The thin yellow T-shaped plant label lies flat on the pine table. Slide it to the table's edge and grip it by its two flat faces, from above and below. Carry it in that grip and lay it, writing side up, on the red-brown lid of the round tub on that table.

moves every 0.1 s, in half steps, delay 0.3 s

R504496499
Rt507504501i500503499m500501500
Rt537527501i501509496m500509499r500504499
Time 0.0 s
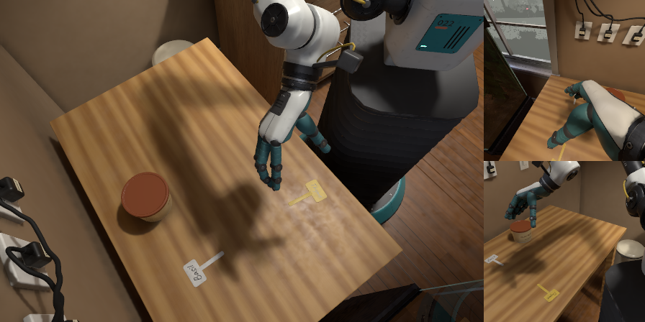C564 R518632314536582456419504442096t515488623i521606624m504606625r487607622l472604602e485574417

Rt558557487i503525486m500522495r499513495l497504497
R506498498t549581466i505530479m500538483r497528485l494509493
Rt509586453i504527478m500535479r496530480l490516486
Rt485560464r496521484l491516485
Rm501508492r498510490l494510489
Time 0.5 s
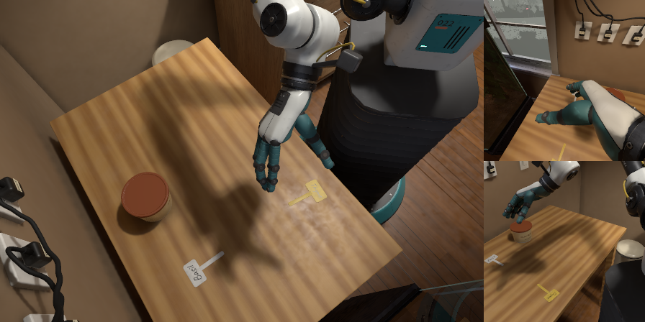C564 R518632314536582456419504442081t566527618i523622616m504623622r487616618l470606602e485574417

Rt487512493i501505494m501503497r499505495l497505494
Rt493505498i501504496l498503496
Rl499503497
R505500496499502496500i501503496
R506506494498504490500i500503496l500503496
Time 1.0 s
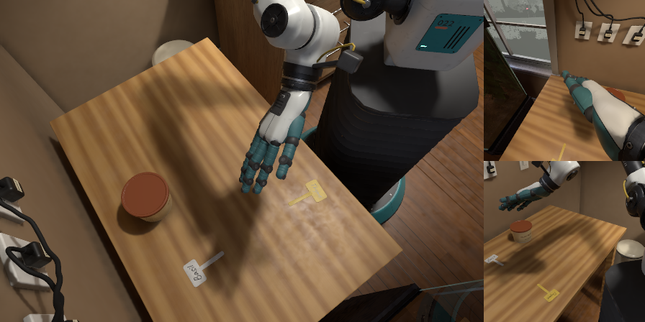C564 R518632313536582456419504442029t559603574i526640601m505653602r483645598l461620589e485573417

R505512490500506483500i500501499l500502498
R506518487500508477500l500500499
R507524483500510470500
R508530482502512463500i500501499l500501499
R508534482503514461500l499502498
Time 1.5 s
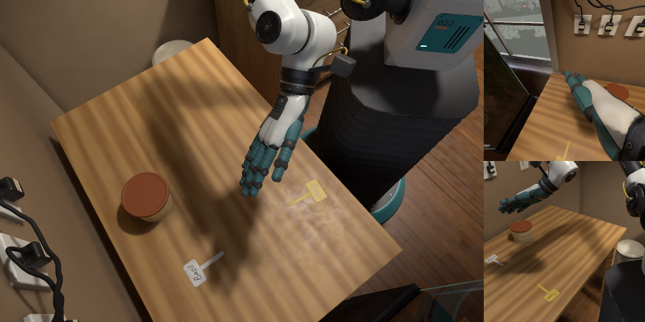C564 R519634312541579455418511445030t556604574i527645596m505653602r482645597l460624584e483577416

R510538481503516456500
R512542481503516456500l500501499
R514544480505516456500e488598485
R515542484506516457500e495590487
R518542485507516459500e500594489
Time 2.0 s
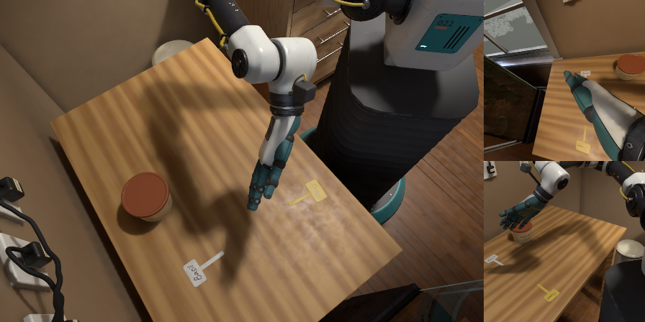C564 R521642308560563450420540455030t556604574i527645595m505653602r482645597l460624585e475599413

R517540488507514466500
R516536490508512469500
R514524493506508476500
R511518496505506483500
R509510497503504490500
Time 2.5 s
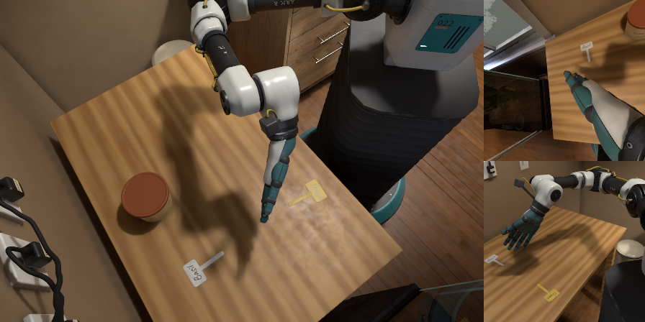C564 R524653304571543444434568468030t556604574i527645595m505653602r482645597l460624584e474624410

R506502498501502496500
hold
hold
hold
hold
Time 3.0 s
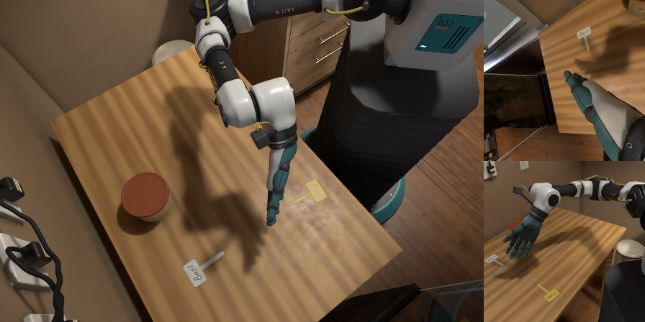C564 R526657303574536443441576472030t556604574i527645595m505653602r482645597l460624584e476633409

R504496499
R506494498
hold
R506494500
hold
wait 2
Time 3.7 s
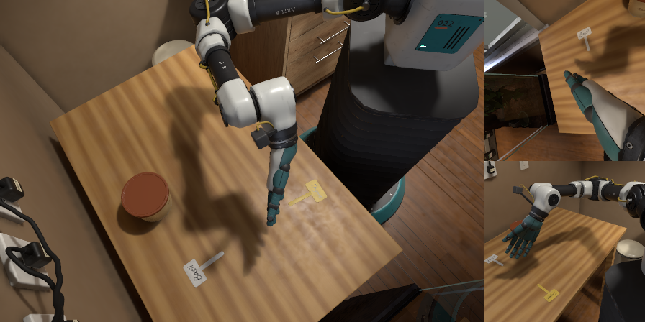C564 R526656303574536443441576472030t556604574i527645595m505653602r482645597l460624584e476634409

R504498499
hold
Re503502503
R502498499e506502504
Re508502505
Re510504505
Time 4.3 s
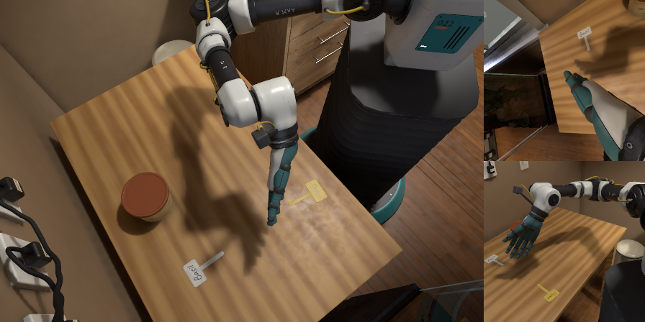C564 R526656303574536443441576472030t556604574i527645595m505653602r482645597l460624584e476634409

Re511504507
Re513502508
Re516502509
Re519500510
R503500501e520498510
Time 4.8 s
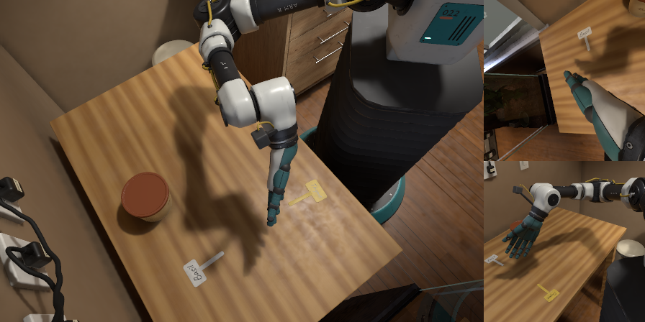C564 R526656303574536443441576472030t556604574i527645595m505653602r482645597l460624584e479636410

Re521496511
Re523494511
Re523492511
Re523490511
Re523490511
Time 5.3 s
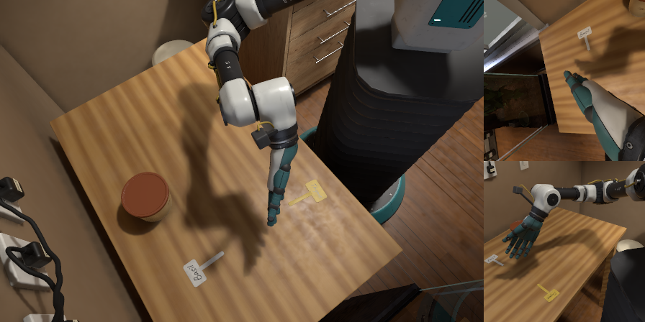C564 R526656303574536443441576472030t556604574i527645595m505653602r482645597l460624584e484636412

Re523486511
R502498499e523486511
Re522484509
Re522482509
Re522480509
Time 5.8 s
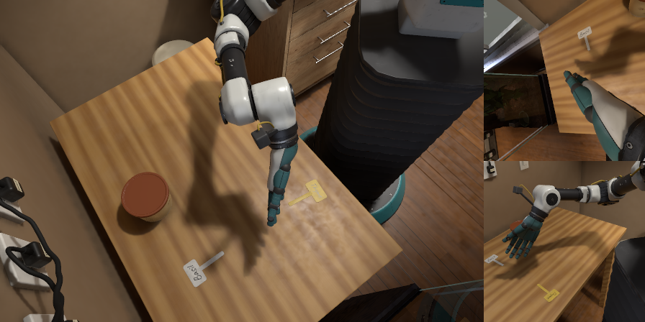C564 R526656303574536443441576472030t556604574i527645595m505653602r482645597l460624584e490634414

Re522478509
Re520480508
R503498501e515484505
Re510486505
R502496499e508488504
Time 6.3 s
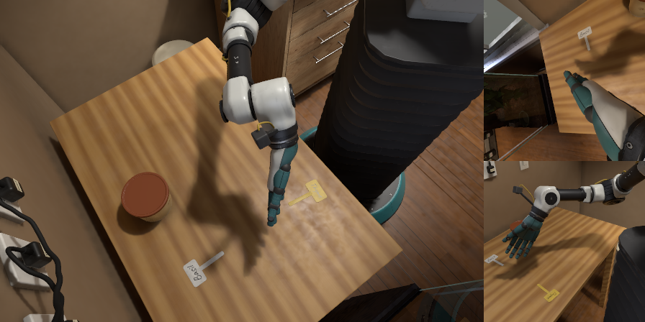C564 R526656303574536443441576472030t556604574i527645595m505653602r482645597l460624584e496630416

Re505490502
hold
hold
hold
hold
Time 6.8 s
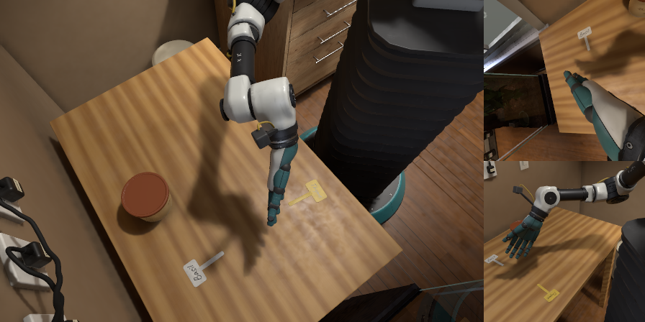C564 R526656303574536443441576472030t556604574i527645595m505653602r482645597l460624584e499627417

hold
R501494504497504491500
R501492508495508481500
R498494513494514470500
R497492516491518463500
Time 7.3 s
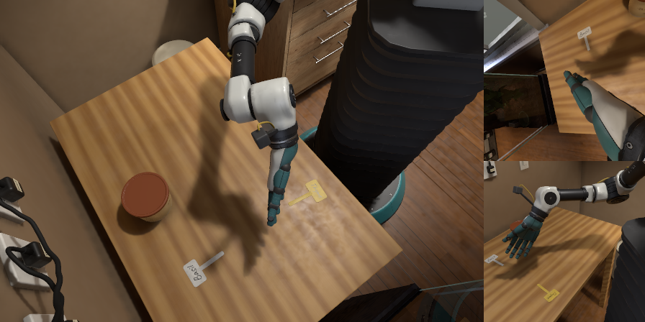C564 R526656303574536442441576472030t556604574i527645595m505653602r482645597l460624584e499627417

R493494517487526453500
R490494519487534445500
R486498520487542441500
R484500521489546440500
R482504521489548440500
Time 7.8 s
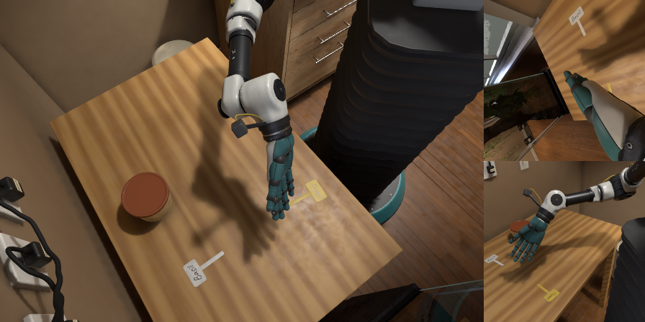C564 R525654306570508429463589473030t556604574i527645595m505653602r482645597l460624584e498625425

R482508521491550439500
R481512524492552441500
R483514523492554441500
R484518525493554441500
R486520526494552443500
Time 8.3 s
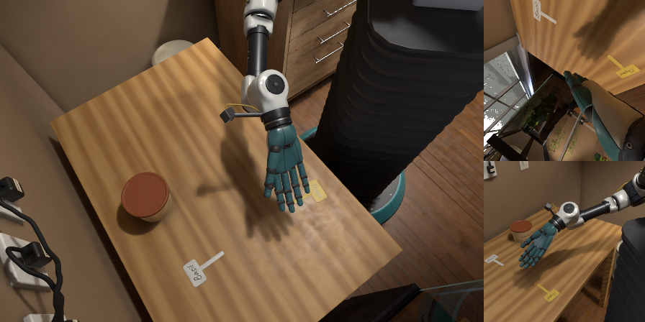C564 R518654311531473409501596472030t556604574i527645595m505653602r482645597l460624584e507629438

R489522527496552442500
R491526529496552442500
R494528530498550441500
R497532533497550439500e598518507
R499532532499550439500e598516501
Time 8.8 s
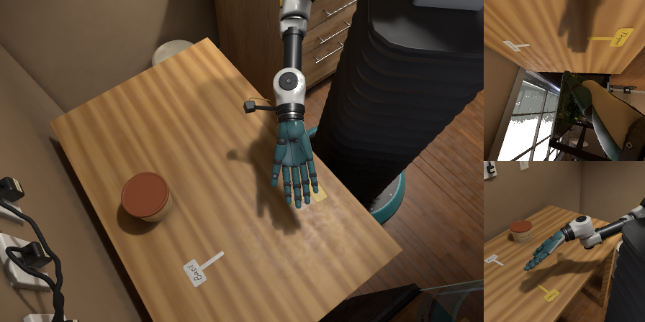C564 R512660318472468410533585459030t556604574i527645595m505653602r482645597l460624584e529638446

R503536533503548437500
R508538533507544436500
R510542533508540435500
R512546532517534434500
R513548529525526434500
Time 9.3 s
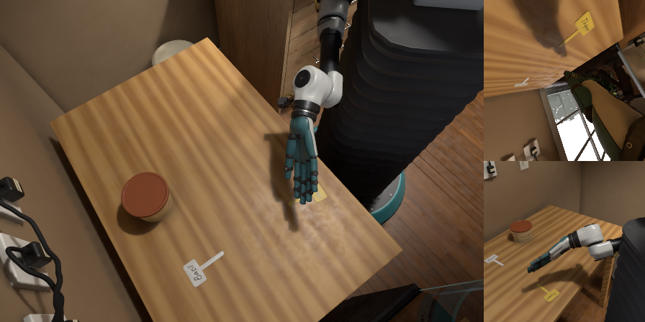C564 R509670328427496432552562441030t556604574i527645595m505653602r482645597l460624584e553643448

R516546522536510436500
R516546514544496439500
R515546507551486446500
R511544502551482454500
R510540498548484461500
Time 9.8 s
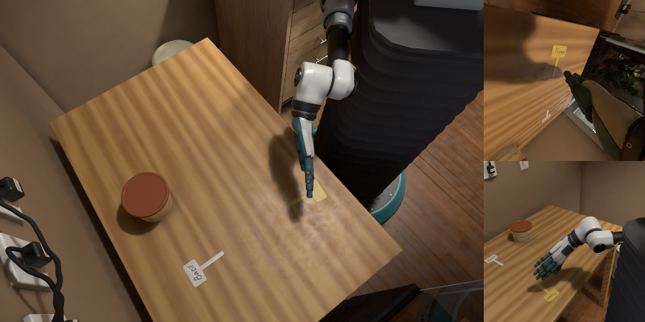C564 R512684337427551454568542439030t556604574i527645595m505653602r482645597l460624584e555644447

R508538499540488469500
R506534500528492477500
R504530501518496485500
R502518499510498492500
hold
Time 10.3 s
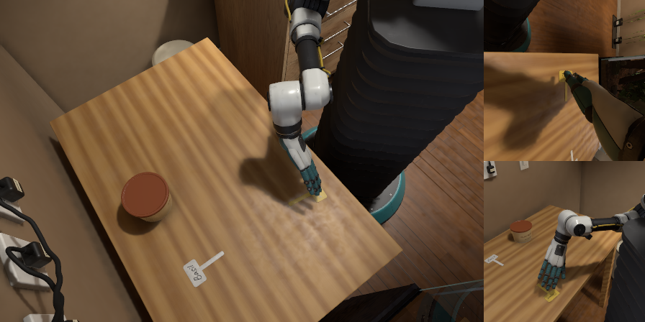C564 R516697338456586474587534464030t556604574i527645595m505653602r482645597l460624584e533644435

hold
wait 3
R499498498
hold
hold
hold
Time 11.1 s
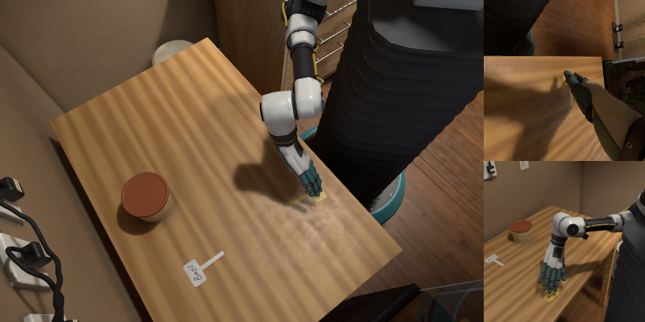C564 R516700339461589479589531467030t556604574i527645595m505653602r482645597l460624584e531645430

R500506494497496503500
R498516490493494505500
R497520491493494505500
R498516494497496503500
R499514496499498503500
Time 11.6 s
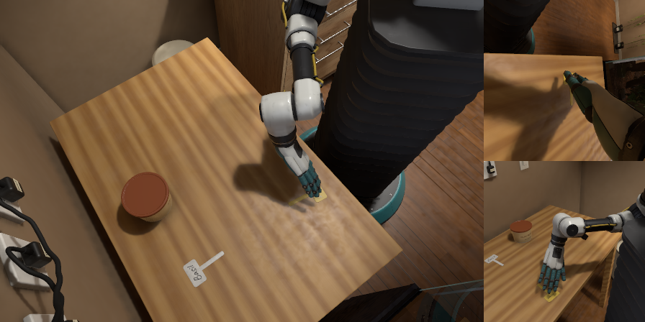C564 R516701338460589477589532468030t556604574i527645595m505653602r482645597l460624584e531645430

R501512497
R501512497
R502510499
R502508499i500499502
hold
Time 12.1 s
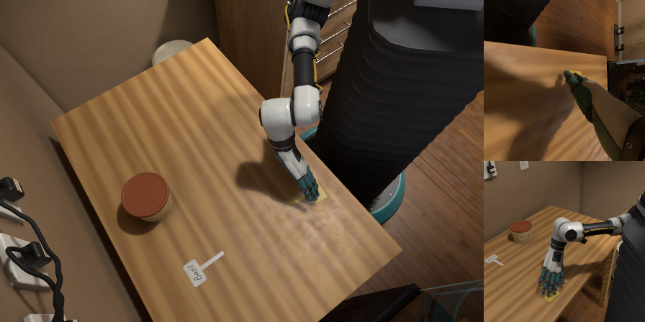C564 R515706337459587474589533470030t556604574i527645595m505654602r482645597l460624584e533646429

Ri501498502
Ri502499501m501498502
Ri502498501
R497504510501504504500i502497503
R492502524501514504500i502496504m502498503
R488502538501524504500i502497503
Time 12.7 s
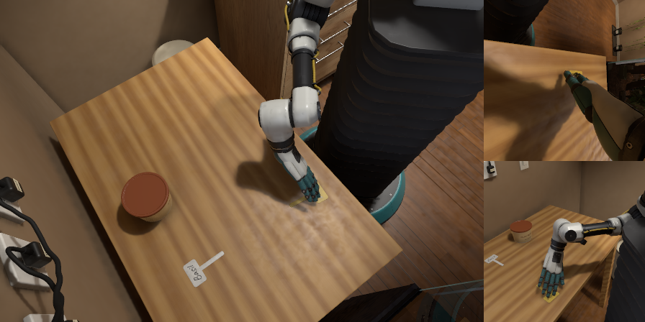C564 R515707336460588473590531470031t556604574i526646594m503654601r482645597l460624584e533646429

R486502543503526503500i502497504m502497504
R486504550504530505500i502498503
R484502557504536505500
R486504562502540506500i502496504m502496504
R487504564502540506500i502496505
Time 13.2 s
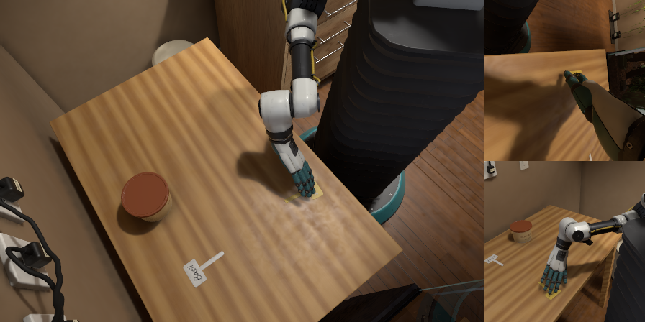C564 R513707343457588479584531456030t556604574i526644595m504655601r482645597l460624584e531643436

R491504563503540503500i502496505
R490504561506542504500
R494504560506542504500i503496504
R496504559504542505500m502497503
R498504558506540504500
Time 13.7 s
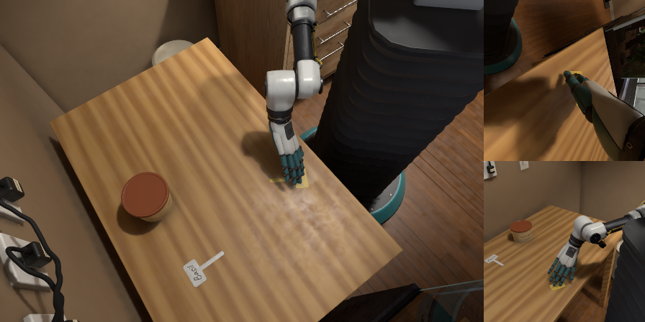C564 R510707358453588494565530430029t556604574i526644596m504653602r482645597l460624584e531637450

R500504558506542504500i502496504
R503504554506542504500
R505504554506542504500
R504504552508542504500m501497503
R505504549507542502500
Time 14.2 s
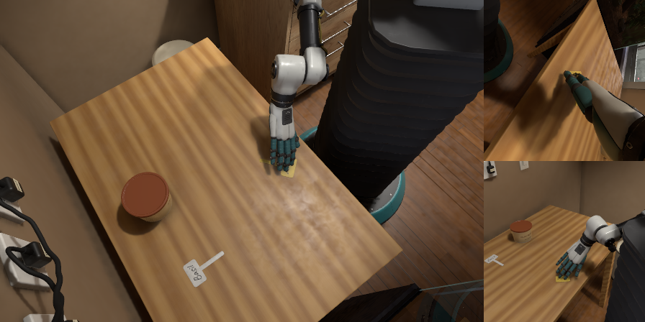C564 R510707372454588511537530412029t556604574i527643597m505653602r482645597l460624584e535632460

R506504547507542502500i501496505m501497504
R507504544507542502500m501497504
R509504543507542502500m501497503
R511504541507542502500i500496504m501498503
R510504539507542502500
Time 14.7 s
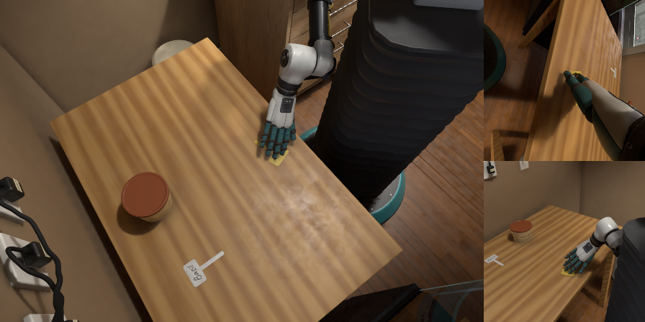C564 R511707384462589526504530405029t556604574i528643597m505653602r482645597l460624584e542629466

R509506537507544502500
R510506535506544500500m500497503
R510504533508542499500m500497502
R509504531508542499500m500495505
R510504528508544499500i501497503m500497502
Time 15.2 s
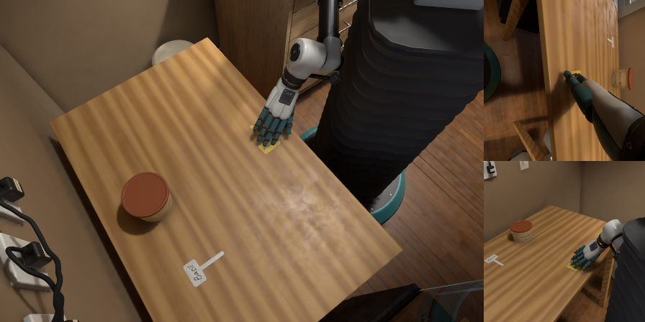C564 R514707393473589538470529409029t556604574i527643597m505654602r482645597l460624584e550628469

R510504526508544497500m500498502
R509504524508542497500
R508504523508542497500
R507504521506544498500m500497503
R505504519506544498500
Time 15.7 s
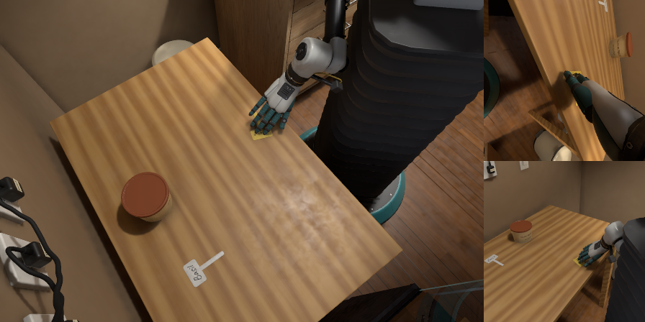C564 R517707400488589545441530425029t556604574i527643597m505653602r482645597l460624584e555629469

R504504518508544497500i500497504
R504504516507544495500m500497504
R502504516505544496500
R499504515505544496500m500497504
R499504515504544494500m500498503
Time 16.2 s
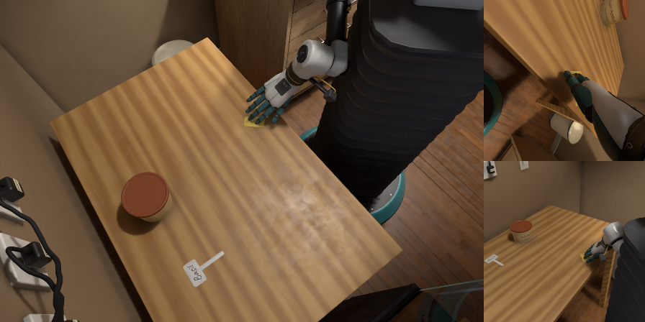C564 R518707404504588546419530450029t556604574i527644597m504653602r482645597l460624584e557631467

R498504513504542494500m500498502
R497504514504544494500
R494504513504544494500i501497503
R493504511504542494500
R493504509504540494500m501498502
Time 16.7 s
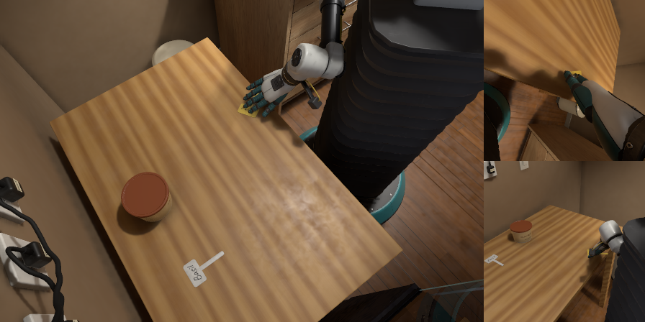C564 R518707406520589541406530482029t556604574i526643597m504653602r482645597l460624584e552632465

R493504509504534492500
R493504509502530493500
R495504508502528493500
R496504508502522493500i501498503m500498503
hold
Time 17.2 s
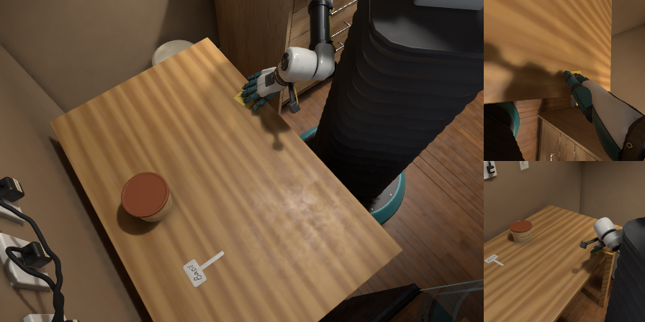C564 R515707408532589533405530512029t556604574i527643597m504653602r482645597l460624584e543632464

Ri501498502
Ri501498502
Ri501498501m500498502
R504504505i501498502
R499504515i501497503
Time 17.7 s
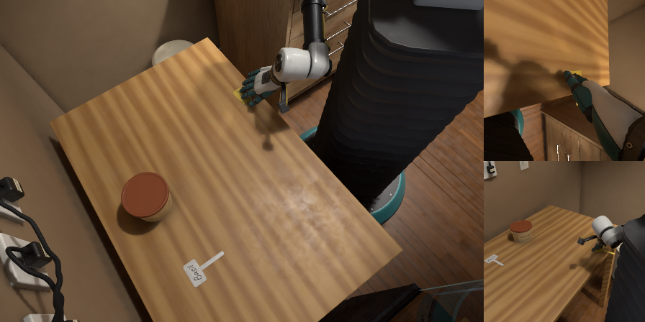C564 R514707408536589529407530522030t556604574i527644597m504654602r482645597l460624584e538630464

R495504527
R492504537
R490504538
R493504532
R496502525m501498503
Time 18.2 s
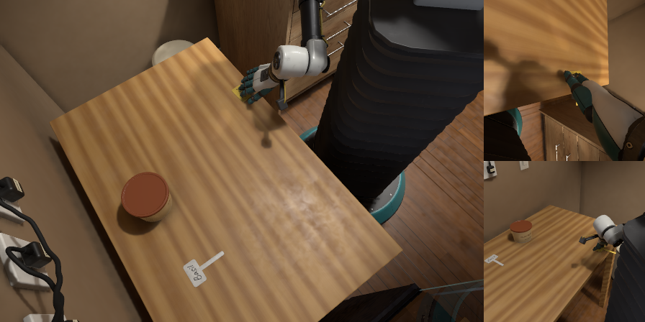C564 R513707412536588530407530522029t556604574i527644596m504654602r482645597l460624584e535628466

R497502516
R498498511i501497504
R498492505501502496500m500498502
R496482501499502498500
R493468498499502504500m500500499
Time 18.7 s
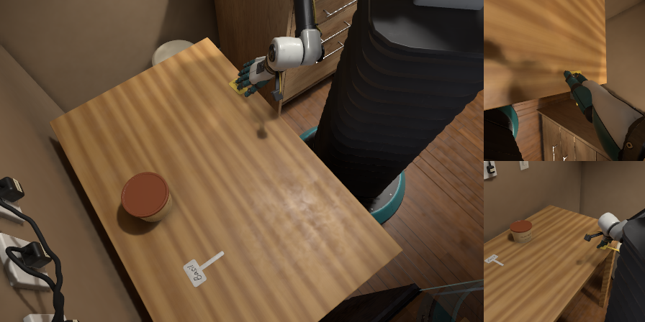C564 R510706418536588530407531522029t556604574i527643597m505654602r482645597l460624584e529621470

R490454497500500511500i499501499
R490454497499500515500i499502497m500501498
R492462496498500513500i499502497
R497478497
Ri500501499
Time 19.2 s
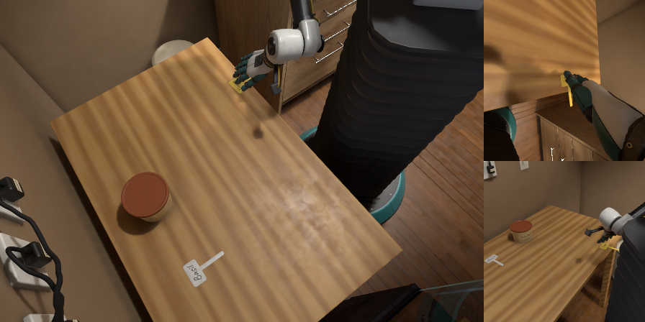C564 R508700419532590529406526523028t556604574i527641599m505652603r482645597l460624584e523615472

R501498497501500502500
hold
hold
hold
Rt503498501i499498502m499499501l500500499
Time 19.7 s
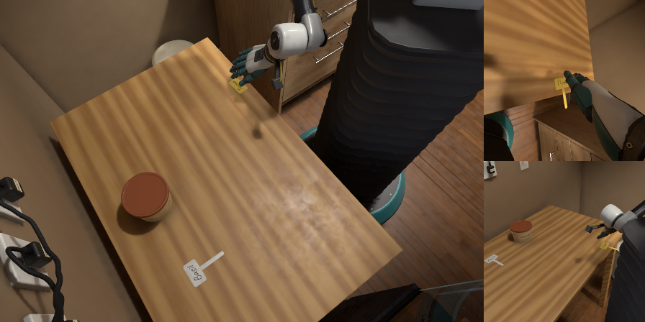C564 R507696418528592528405522523029t556604574i527643597m505653602r482645597l460624584e522612473

Rt518481511i496491510m499483514r500491509l499500500
Rt521452530i492482517m499429521r502454523l502480515
Rt500425543i491474520m501399489r505410506l511438516
Rt456411539i493472517m502418459r507411465l517420486
Rt441430521i496480510m502464457r506447450l513442461
Rt459461504l511479464
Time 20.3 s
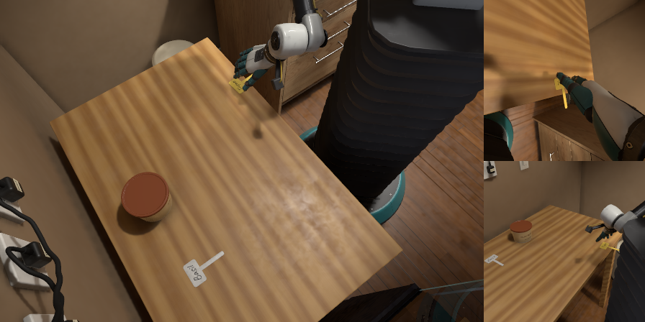C564 R507696418527592528405521523030t573585586i522635607m504625620r483629611l460619589e522613473

Rt484482496m501498493l505498485
Rt492493498m500500495r500500494l502500494
R508498504502498499500t494501500i500495502l501500496
R519498512503492501500r500500498l500500498
R523502522508482504500t498508502i500492502r500500499l500500499
